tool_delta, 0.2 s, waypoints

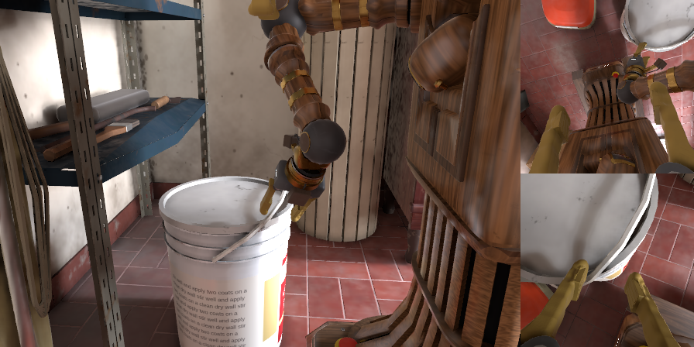R 41 324 736, -28 79 54, 96 28 9, 48. L 7 -38 590, 0 100 0, 10 0 100, 100. Camera 729, 0 32 95, 100 0 0

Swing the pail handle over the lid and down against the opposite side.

R459465489491492503500 L500500500500500500500
